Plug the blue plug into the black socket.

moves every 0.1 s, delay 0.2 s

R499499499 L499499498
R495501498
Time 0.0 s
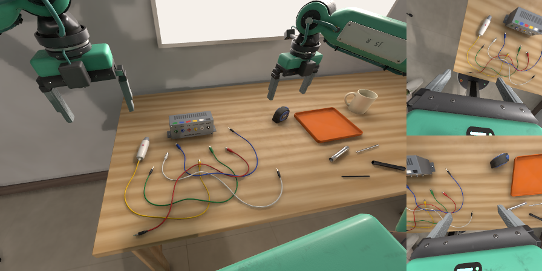C546 R568585378500600500595500531110e635545316 L448564327500600500595500531110e371523275

R488505498500499500494
R478510497501497499500
R467515497501496499496 L499500499
R459519496501496499500
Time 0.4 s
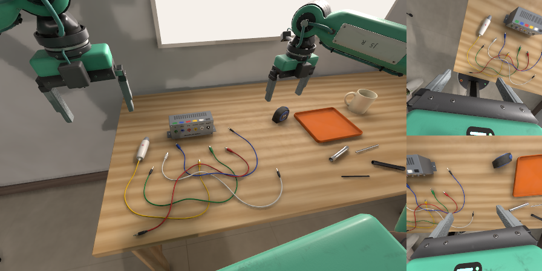C546 R563588378501600500594499533104e633545319 L447564327500600500595500531110e370523275

R455522496501496499495
R454523496500495499500e471498526 L500499499
R453523496500495499495e468497526
R453522496501495499500e465499526
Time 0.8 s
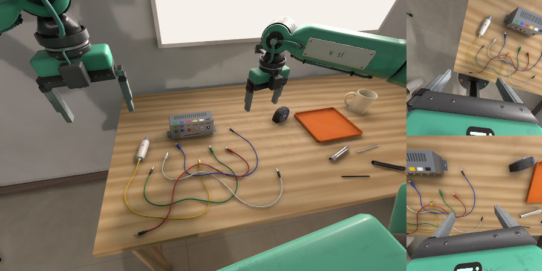C546 R544598377503600501592497539095e623544329 L448564327500600500595500531110e371523275

R453523495501495499495
R454523495501495500500
R454523496501495500496
R454522497501495499500
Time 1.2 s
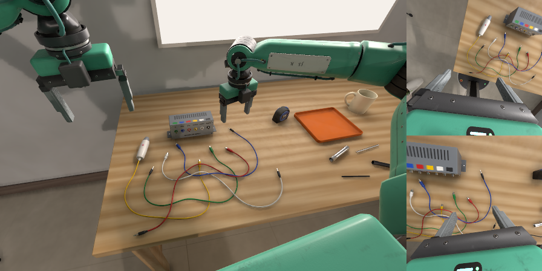C546 R524608375504600502589495546085e607545339 L448564327500600500595500531110e371523275

R453522496501495499495e455507520
R453523496501495499500e456507517
R454523496501495500496e454509515
R457522496501495500500
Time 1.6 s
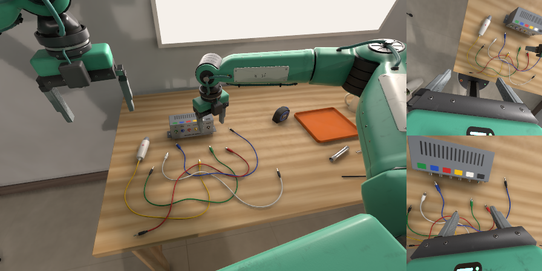C546 R504619374506600503585493553076e588548348 L448564327500600500595500531110e371523275

R460519497501495499500
R468516497501496499500
R478511497
R487506498501499501500
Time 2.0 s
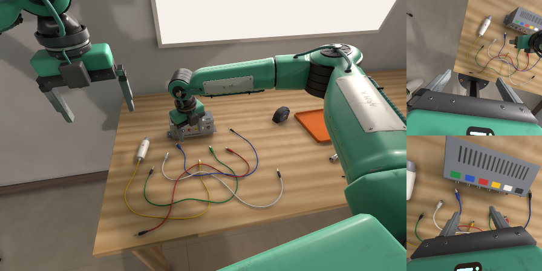C546 R486628373508600505581491558072e571552352 L448564327500600500595500531110e371523275

R493502499
R497500499500499500500
R499500499
hold
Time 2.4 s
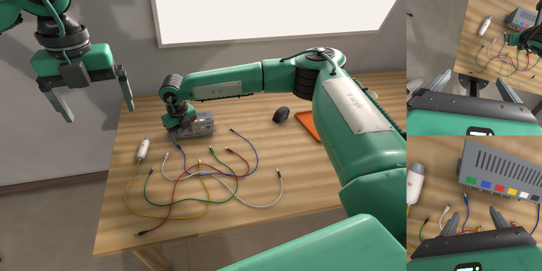C546 R482630373507600505580491559072e567554352 L448564327500600500595500531110e371523275

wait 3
R500499499
R500498499
R501498498
hold
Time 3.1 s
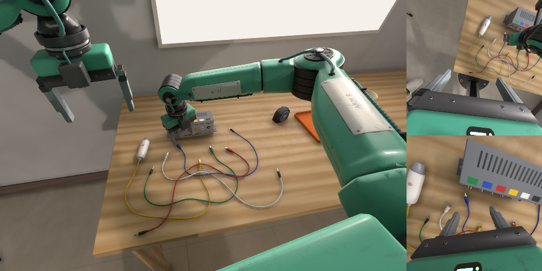C546 R482630373507600505580491560072e567554352 L448564327500600500595500531110e371523275

hold
R499500500500500500476
R495505500
R491512499501500500460
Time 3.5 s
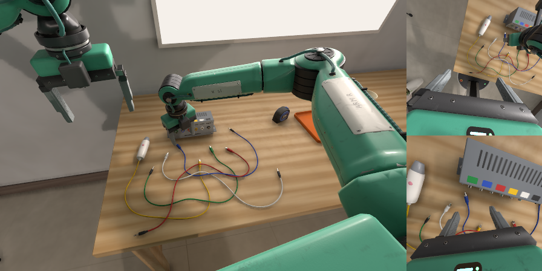C546 R482630373507600505580491560062e567554352 L448564327500600500595500531110e371523275

R489519500
R490523500
R494522500500500501500
R498517500
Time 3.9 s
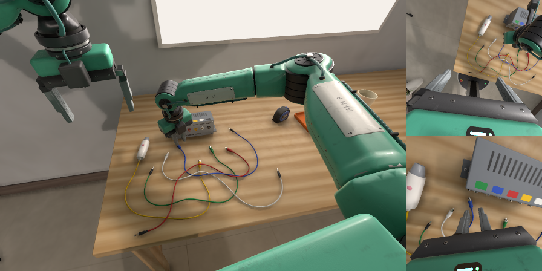C546 R478638373507600506580491560022e562558352 L448564327500600500595500531110e371523275

R500510499
R501506499
hold
hold
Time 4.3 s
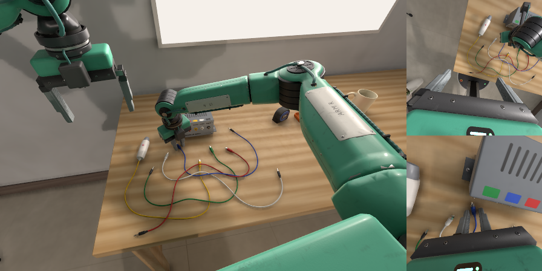C546 R477644373507600505580491560022e561562352 L448564327500600500595500531110e371523275

R500499499500500500496
hold
hold
R500498500500500500482
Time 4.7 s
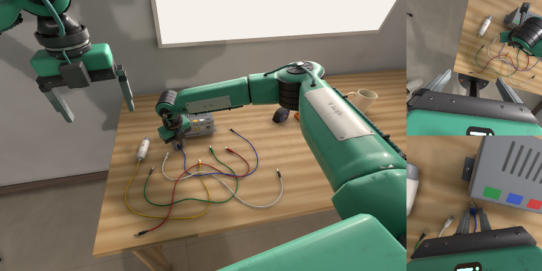C546 R477644373507600505580491560018e561562352 L448564327500600500595500531110e371523275

hold
R501499499
hold
hold
hold
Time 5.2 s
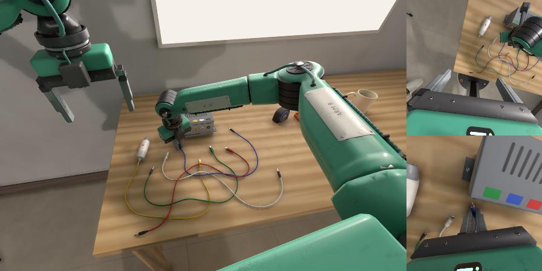C546 R477644373507600505580492560009e561562352 L448564327500600500595500531110e371523275

R501492499500501500500
R502483500500502500500
R503473500500503500500
R505466499500504500500
R510462501500506500500
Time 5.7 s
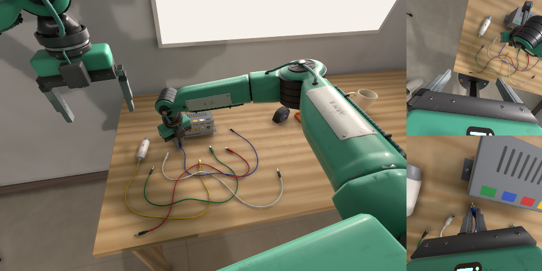C546 R478639373507600505581491558009e562558352 L448564327500600500595500531110e371523275

R516465503500507500500e514480498
R526476505500511500500
R535489508500514500500
R540503509500515500500
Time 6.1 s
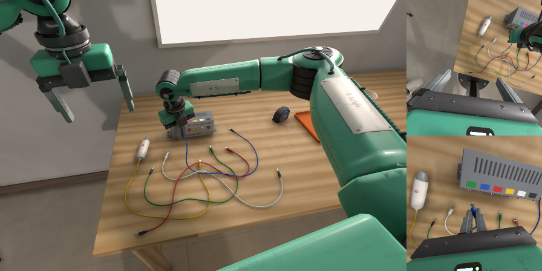C546 R483624374507600505586492550009e570550352 L448564327500600500595500531110e371523275

R539513509500514500500
R533519507500512500500
R527519506500510499500
R520515504500508499500
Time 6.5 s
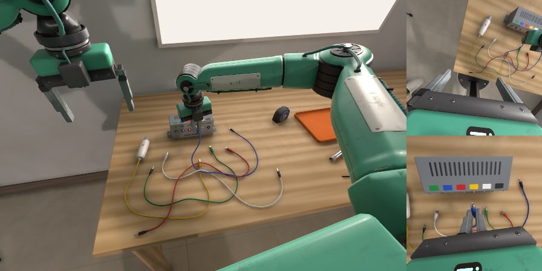C546 R499627378507600503595492530009e583553350 L448564327500600500595500531110e371523275

R513510502500505500500
R507505500500503500500
R504502500
R502501500
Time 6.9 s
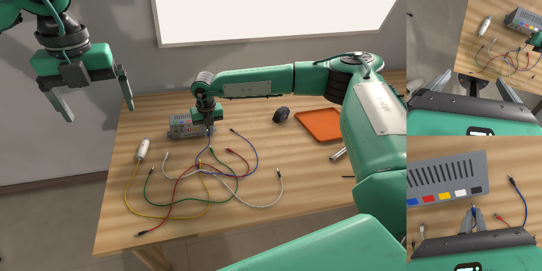C546 R507633380508600502598491520009e587555348 L448564327500600500595500531110e371523275

hold
hold
hold
hold
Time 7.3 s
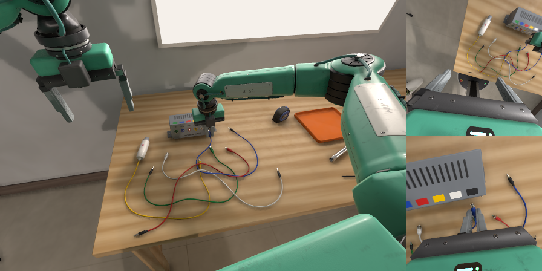C546 R508634381508600502598491519009e588555348 L448564327500600500595500531110e371523275

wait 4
R500499501
R501499502
R502499503
R502499504
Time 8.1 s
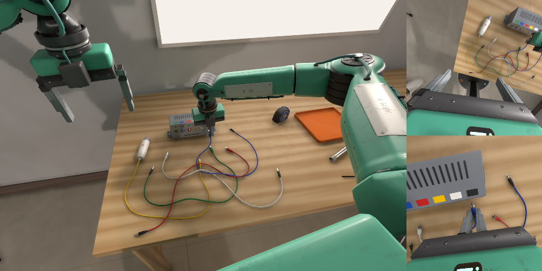C546 R508634381508600502598491519009e587555349 L448564327500600500595500531110e371523275

R501499504
R499499503
R499499503
R499499503
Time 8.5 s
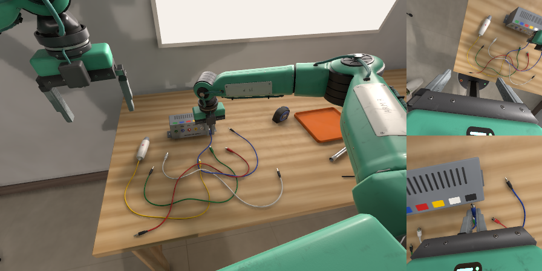C546 R508634383508600502598491519009e587556349 L448564327500600500595500531110e371523275

R500499503
hold
hold
R500499500
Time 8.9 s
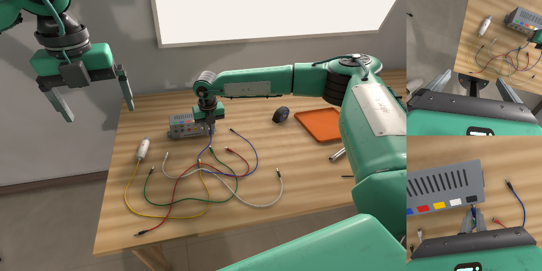C546 R508634384509600501598491520009e587556349 L448564327500600500595500531110e371523276

R500499497500500500500
R500499496
R501500497
R501499499
R500499501
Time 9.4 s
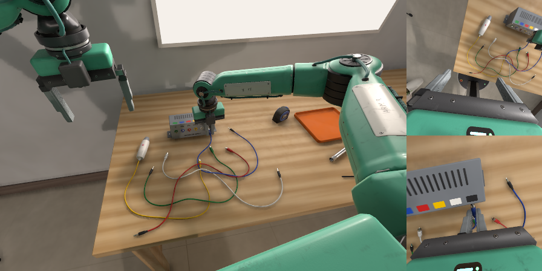C546 R508634383509600501598491520009e587556348 L448564327500600500595500531110e371523275

R499499503
R499499504
hold
hold
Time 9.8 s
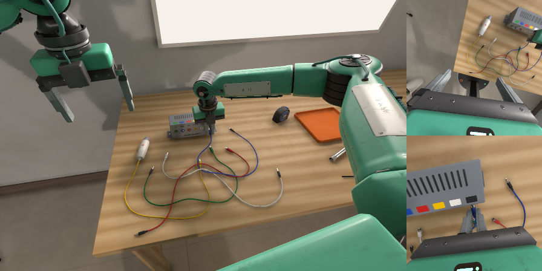C546 R508634384509600501598491519009e586556349 L448564327500600500595500531110e371523275

hold
hold
R499499502
R498499505501500501500e496498501
R498499507
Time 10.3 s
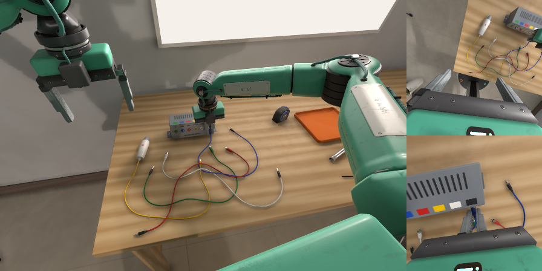C546 R508634385509600501598491519009e586556349 L448564327500600500595500531110e371523275

R498499508502499500500
R498499508
R498499509502500501500
hold
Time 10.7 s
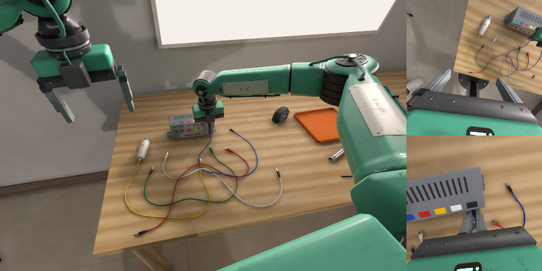C545 R507635387509600501598491520009e584556350 L448564327500600500595500531110e371523276

R498499506
R499499503
R499498501501500501500
R499498499
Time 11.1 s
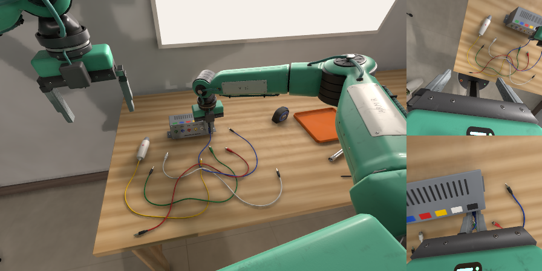C545 R507635388509600501598491520009e584556350 L447564327500600500595500531110e371524276

R499498497 L500499498
hold
hold
hold
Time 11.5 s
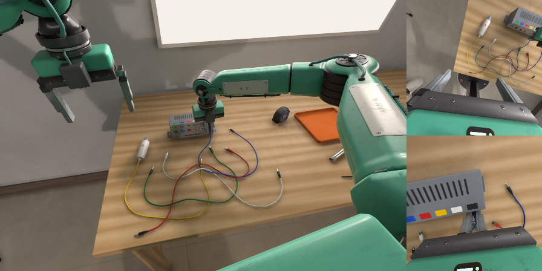C546 R508635386508600501598492519009e585556349 L448564327500600500595500531110e371523275

hold
R499498497500500500516
hold
hold
hold
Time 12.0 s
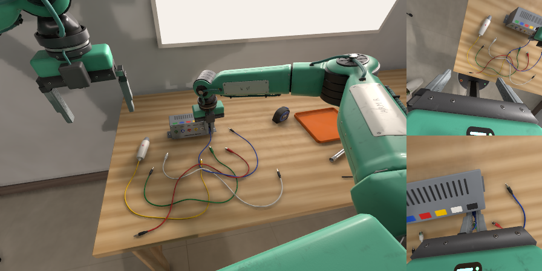C546 R507634386508600501598492519024e585556349 L448564327500600500595500531110e371523275

R501499499
R501494499
R500487497500500500507
R500479494
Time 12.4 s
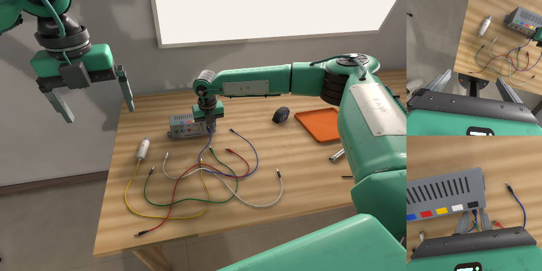C546 R508634386508600501598492519025e586555349 L448564327500600500595500531110e371523275

R501474491500500500518
R503468488
R504465484500500500514
R504467484
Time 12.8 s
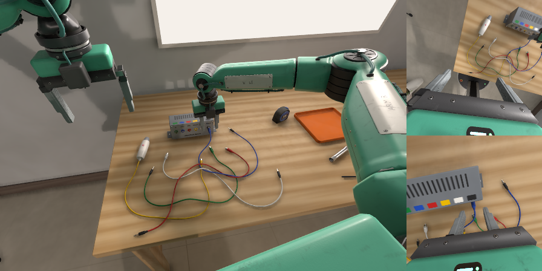C546 R508625383508600501598492519051e589551348 L448564327500600500595500531110e371523275

R503473486500500499505
R502480490
R501486493e499492499
R500493495e500495499
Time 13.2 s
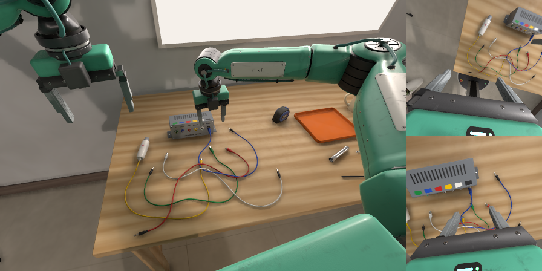C546 R509612378509600502598491519070e592545346 L448564327500600500595500531110e371523275

Re499499500
hold
hold
hold
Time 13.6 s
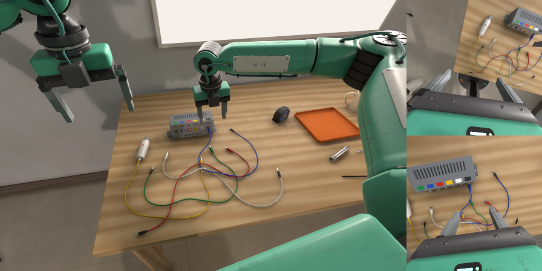C546 R509609376509600502598491519070e592543346 L448564327500600500595500531110e371523275

hold
hold
hold
hold
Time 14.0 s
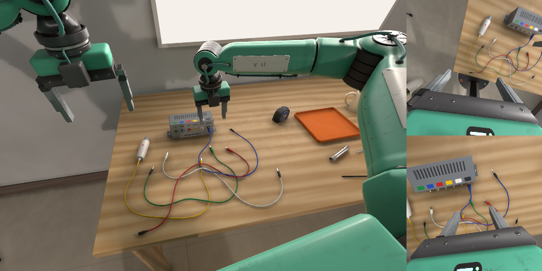C546 R509609376509600501598491519070e592543346 L448564327500600500595500531110e371523275

hold
hold
hold
hold
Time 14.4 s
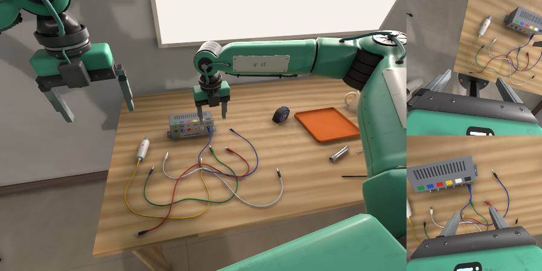C546 R509609376509600501598491519070e592543346 L448564327500600500595500531110e371523275

done
